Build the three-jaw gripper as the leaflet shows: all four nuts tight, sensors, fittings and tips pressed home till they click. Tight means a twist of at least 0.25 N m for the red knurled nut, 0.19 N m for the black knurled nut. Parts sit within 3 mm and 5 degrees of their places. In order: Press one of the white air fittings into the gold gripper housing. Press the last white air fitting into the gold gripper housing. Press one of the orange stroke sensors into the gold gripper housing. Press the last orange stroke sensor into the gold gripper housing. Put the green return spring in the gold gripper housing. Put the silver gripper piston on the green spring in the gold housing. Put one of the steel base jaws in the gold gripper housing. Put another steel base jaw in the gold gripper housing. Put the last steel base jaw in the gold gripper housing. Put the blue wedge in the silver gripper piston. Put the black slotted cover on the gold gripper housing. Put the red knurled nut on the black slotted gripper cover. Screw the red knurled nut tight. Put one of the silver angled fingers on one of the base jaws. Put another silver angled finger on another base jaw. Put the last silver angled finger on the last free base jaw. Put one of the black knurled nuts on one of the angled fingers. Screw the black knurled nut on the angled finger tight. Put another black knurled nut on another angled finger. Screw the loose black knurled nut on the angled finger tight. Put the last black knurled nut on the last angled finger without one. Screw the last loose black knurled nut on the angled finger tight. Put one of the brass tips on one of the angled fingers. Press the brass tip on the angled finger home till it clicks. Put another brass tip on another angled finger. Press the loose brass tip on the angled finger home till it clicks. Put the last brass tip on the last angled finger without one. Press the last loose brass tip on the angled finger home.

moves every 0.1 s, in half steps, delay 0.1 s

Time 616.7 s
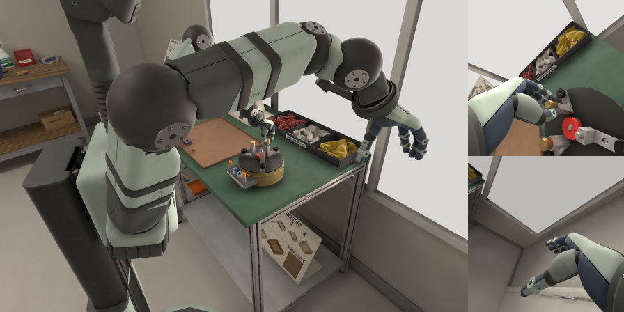C532 R562570361500600500598500522081t513490603i518589604m503589605r489590602e476525322 L524646511500600500438500422012t512474604i521449606m504449606r491464547e471540478

Lt500505500
Lt500502500i499495500m501496500r500501505
Lr500501504
Li500501500r501501504
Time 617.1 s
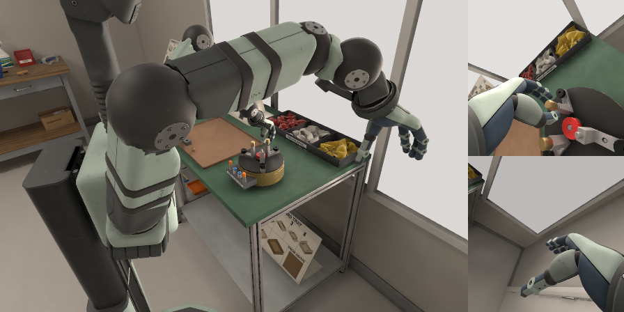C532 R562570361500600500598500522081t513490603i518589604m503589605r489590602e476525322 L524646511500600500438500422025t512479604i520441605m505441605r491465552e471540478

Li500501500m500501500
L498496499r500500502
L498490499
L498480499
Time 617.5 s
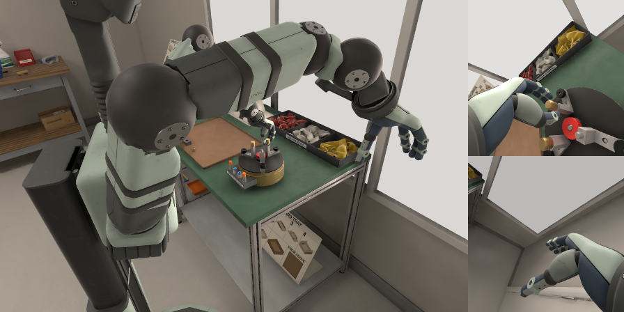C532 R562570361500600500598500522081t513490603i518589604m503589605r489590602e476525322 L524646511500600500438500422024t512479604i520442605m505442605r492466555e470539478

L499476502
L503478505502500501500
L503486505
L501494503
